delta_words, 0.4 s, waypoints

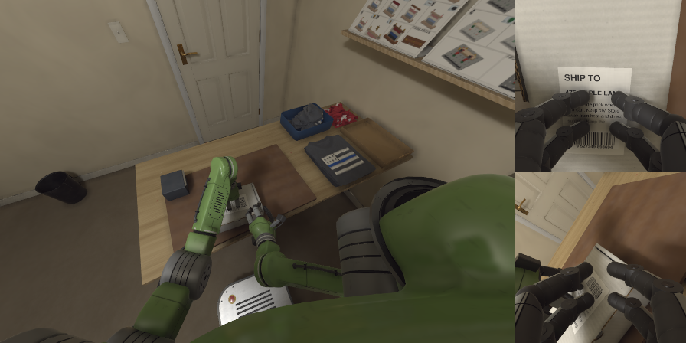R 6 635 279, -13 47 87, 72 65 -25, 14, tips 19 -15 147, 18 15 147, -18 15 147, -18 -15 147. L -111 707 349, 0 100 1, -27 -1 96, 21, tips 18 18 146, 18 -19 147, -18 -19 147, -18 19 146. Base. Camera 1589, 0 81 59, 100 0 0

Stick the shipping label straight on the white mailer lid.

R away 1 tipaway 0 close 1t500500500i500499500m500500500r500500500 L left 18 up 12 near 6 tipnear 1 open 2t501501500i500500500m500499500r500501500 B500500500
